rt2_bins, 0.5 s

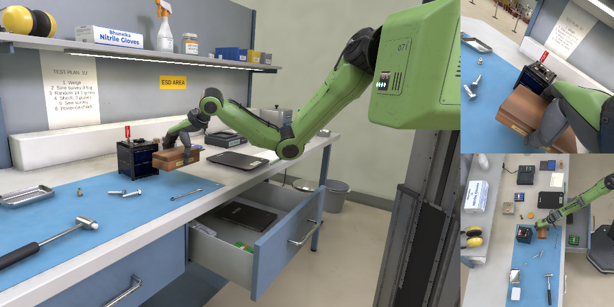R 575 -354 272, 8 1 -100, 74 -67 5, 64, tips 16 9 125, 21 88 126, 4 88 125, -13 88 122. Camera 559 543 532, -17 -95 -26, -99 17 4

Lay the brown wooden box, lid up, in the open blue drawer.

0 128 128 142 128 128 128 124 128 128 128 128 128 128 128 128 128 128 128 128
